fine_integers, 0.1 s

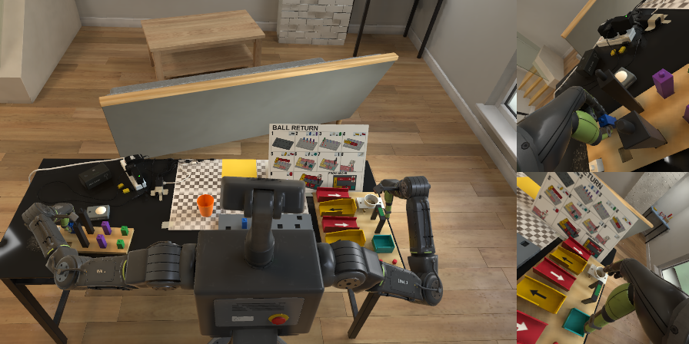R 403 -472 223, -2 0 -100, 100 1 -2, 96, tips 15 -12 123, 21 106 124, 4 106 125, -13 107 122, -28 104 102. L 437 667 54, 0 1 -100, -100 4 0, 8, tips 15 -29 125, 16 -61 126, 7 -43 74, -10 -40 66, -21 -40 59. Base. Camera -448 56 1247, 70 -6 -71, -4 -100 5
40286,-47173,22278,-22030,-22199,173,9600,1502,-1210,12305,2109,10571,12422,396,10638,12530,-1254,10678,12160,-2816,10442,10219,43727,66683,5413,-21646,22609,94,823,1516,-2863,12464,1574,-6051,12609,660,-4321,7381,-954,-4028,6583,-2094,-3956,5898,0,0,0

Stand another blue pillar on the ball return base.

40291,-47155,22284,-22030,-22199,161,9600,1492,-1200,12307,2112,10562,12425,393,10631,12533,-1256,10666,12164,-2816,10434,10224,43731,66657,5430,-21647,22616,101,0,1611,-4225,12059,1769,-4693,12109,660,-4319,7131,-955,-4029,6335,-2094,-3956,5599,14,5,4
